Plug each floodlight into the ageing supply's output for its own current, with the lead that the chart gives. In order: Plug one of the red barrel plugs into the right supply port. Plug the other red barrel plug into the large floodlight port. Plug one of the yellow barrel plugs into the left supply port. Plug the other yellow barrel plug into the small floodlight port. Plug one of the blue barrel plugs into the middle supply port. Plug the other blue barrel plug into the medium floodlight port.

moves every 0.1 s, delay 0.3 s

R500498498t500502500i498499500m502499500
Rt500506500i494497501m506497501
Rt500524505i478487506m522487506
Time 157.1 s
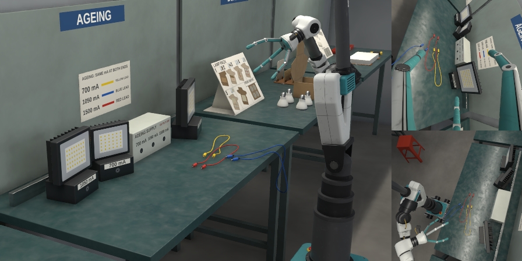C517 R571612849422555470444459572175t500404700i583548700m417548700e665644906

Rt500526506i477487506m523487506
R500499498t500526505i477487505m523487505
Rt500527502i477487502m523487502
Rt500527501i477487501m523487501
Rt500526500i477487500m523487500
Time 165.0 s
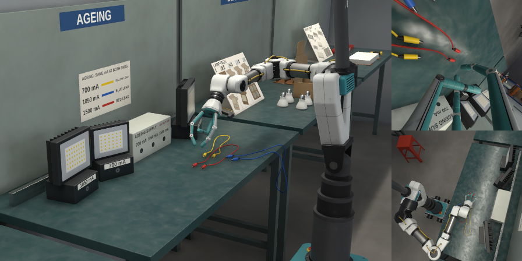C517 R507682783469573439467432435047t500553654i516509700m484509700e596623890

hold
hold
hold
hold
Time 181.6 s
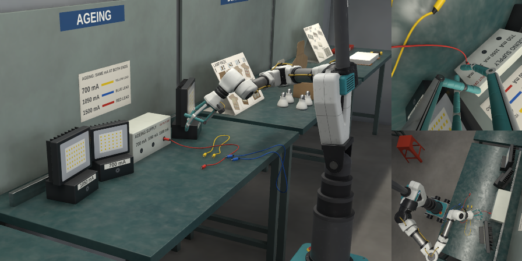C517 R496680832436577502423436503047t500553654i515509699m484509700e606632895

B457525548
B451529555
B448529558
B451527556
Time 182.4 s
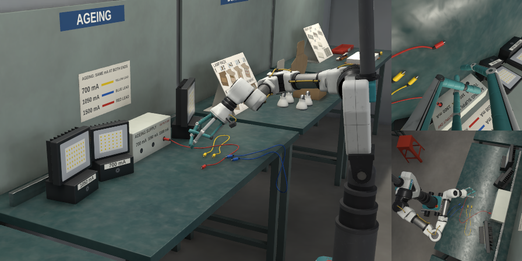C517 R503680770438577489424437486047t500553654i515509699m484509700e596632856

hold
hold
hold
hold
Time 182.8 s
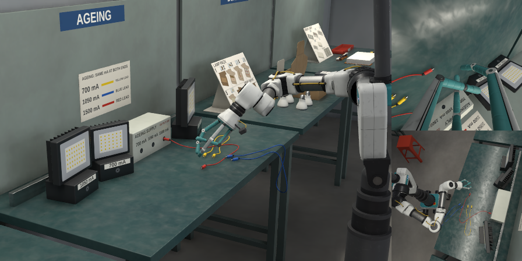C517 R508680752438577485425436480047t500553654i515509699m484509700e596632845

hold
hold
hold
hold
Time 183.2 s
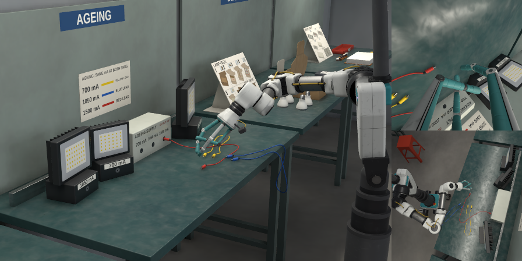C517 R508680754438577484425436481047t500553654i515509699m484509700e596632845

hold
R502499504500496500500
R503500510500491500500
R505501518500484500500
R507503525500478500500
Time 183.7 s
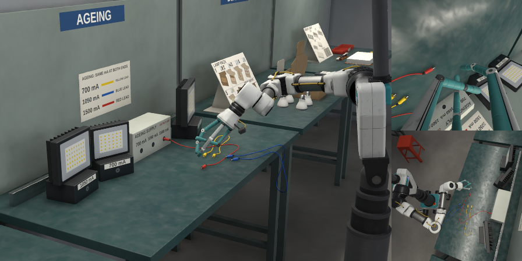C517 R508680753438577484425436481047t500553654i515509699m484509700e595632845

R509504532500472500500
R509505537500468500500
R509504540500465500500
R509504541500465500500
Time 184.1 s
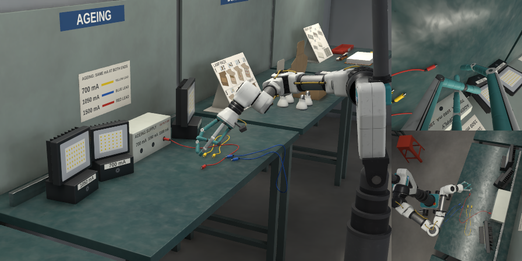C517 R509681757441577476428437471047t500553654i515509699m484509700e601631851

R508503538500467500500
R507502533500470500500e516485512
R506501525500475500500
R505500518500481500500
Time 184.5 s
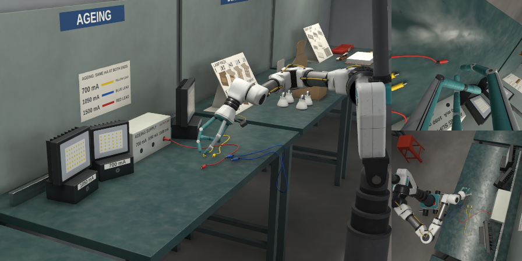C517 R513683768454578458442437448047t500553654i515509699m484509700e613626861

R504500512500486500500
R503499508500491500500
hold
hold
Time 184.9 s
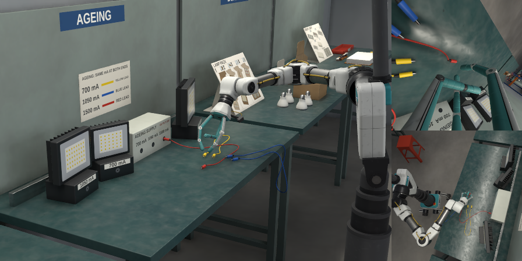C517 R515684777467578446459437434047t500553654i515509699m484509700e617622864

hold
hold
hold
R500505497
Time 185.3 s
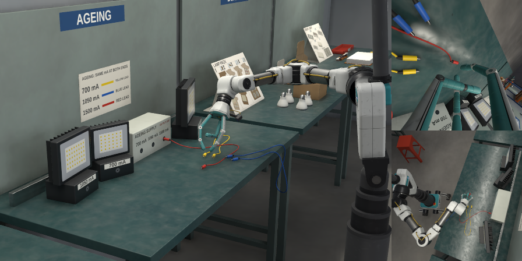C517 R516684779471578444464437431047t500553654i515509699m484509700e617622865

R498511494
R497520491
R496526489
R496528489
R497527490
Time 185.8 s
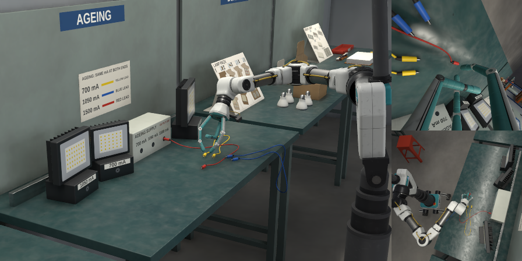C517 R516685778471578444465437431047t500553654i515509699m484509700e617623864

R498523493e494509495
R499518495
R500513497
R500508497
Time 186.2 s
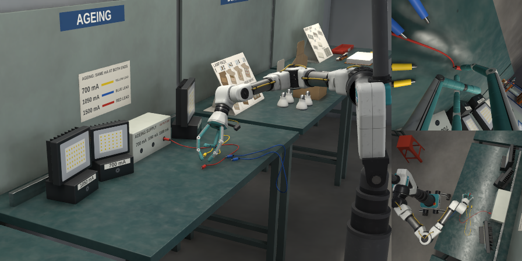C517 R514695775472578444464437431047t500553654i515509699m484509700e614627862

hold
hold
R501500499
hold
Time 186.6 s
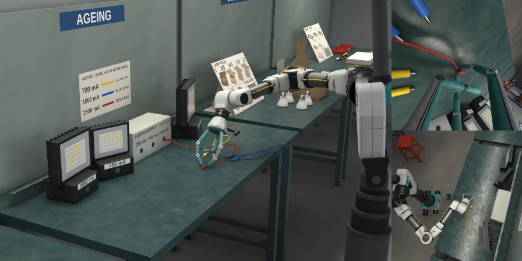C517 R514699774471578444465437431047t500553654i515509699m484509700e613628861

hold
Ri485491496m515491496
hold
Ri487492497m515491496
Ri484491495m516491495
Ri483492494m518492494
